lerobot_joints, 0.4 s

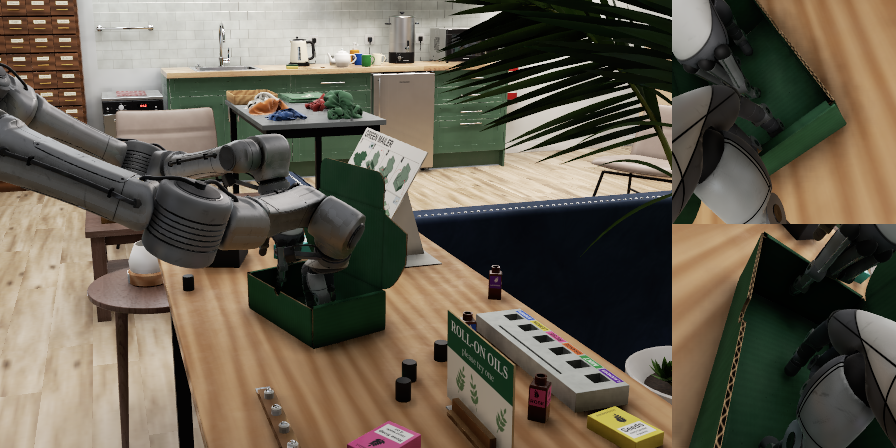R joints 60 35 -66 78 95 -55 -47, 673 -64 16, 1 0 -100, 1 100 0, 41, tips 13 12 131, 16 92 132, 7 47 80, -11 44 71. L joints 48 32 -47 97 61 -86 -13, 626 108 65, -8 33 -94, -29 89 34, 64, tips 9 10 133, 26 -98 136, 8 -43 75, -11 -44 71. Torso joints 721. Base. Camera 330 -1430 571, 26 93 -26, 96 -27 -1
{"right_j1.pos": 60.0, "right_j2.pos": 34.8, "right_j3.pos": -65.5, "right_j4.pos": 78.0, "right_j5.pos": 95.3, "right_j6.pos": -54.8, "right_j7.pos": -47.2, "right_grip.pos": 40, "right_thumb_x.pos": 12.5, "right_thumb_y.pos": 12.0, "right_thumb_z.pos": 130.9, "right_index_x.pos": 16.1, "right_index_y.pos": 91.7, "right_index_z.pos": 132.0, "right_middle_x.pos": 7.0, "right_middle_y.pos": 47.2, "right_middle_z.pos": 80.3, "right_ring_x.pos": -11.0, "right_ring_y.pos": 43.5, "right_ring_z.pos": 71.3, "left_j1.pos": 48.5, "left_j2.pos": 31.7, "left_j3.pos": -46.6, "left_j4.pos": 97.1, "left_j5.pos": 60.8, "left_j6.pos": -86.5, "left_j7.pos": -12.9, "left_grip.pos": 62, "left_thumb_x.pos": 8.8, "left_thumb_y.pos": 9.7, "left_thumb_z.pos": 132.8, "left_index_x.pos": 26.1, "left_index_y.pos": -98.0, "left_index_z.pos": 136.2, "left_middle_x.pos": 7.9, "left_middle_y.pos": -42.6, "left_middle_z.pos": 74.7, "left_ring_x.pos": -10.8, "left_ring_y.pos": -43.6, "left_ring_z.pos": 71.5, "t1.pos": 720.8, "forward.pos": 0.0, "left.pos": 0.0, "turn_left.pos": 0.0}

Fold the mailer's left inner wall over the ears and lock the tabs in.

{"right_j1.pos": 59.0, "right_j2.pos": 34.1, "right_j3.pos": -65.6, "right_j4.pos": 76.4, "right_j5.pos": 95.9, "right_j6.pos": -54.5, "right_j7.pos": -48.9, "right_grip.pos": 37, "right_thumb_x.pos": 12.6, "right_thumb_y.pos": 12.0, "right_thumb_z.pos": 132.8, "right_index_x.pos": 17.0, "right_index_y.pos": 87.2, "right_index_z.pos": 134.1, "right_middle_x.pos": 7.0, "right_middle_y.pos": 47.2, "right_middle_z.pos": 80.4, "right_ring_x.pos": -11.0, "right_ring_y.pos": 43.6, "right_ring_z.pos": 71.8, "left_j1.pos": 48.2, "left_j2.pos": 32.0, "left_j3.pos": -44.5, "left_j4.pos": 97.7, "left_j5.pos": 62.9, "left_j6.pos": -85.1, "left_j7.pos": -13.4, "left_grip.pos": 57, "left_thumb_x.pos": 9.9, "left_thumb_y.pos": 0.5, "left_thumb_z.pos": 134.0, "left_index_x.pos": 16.2, "left_index_y.pos": -101.6, "left_index_z.pos": 135.3, "left_middle_x.pos": 6.9, "left_middle_y.pos": -46.6, "left_middle_z.pos": 79.8, "left_ring_x.pos": -10.8, "left_ring_y.pos": -43.6, "left_ring_z.pos": 71.5, "t1.pos": 719.3, "forward.pos": -0.1, "left.pos": 0.1, "turn_left.pos": 0.1}
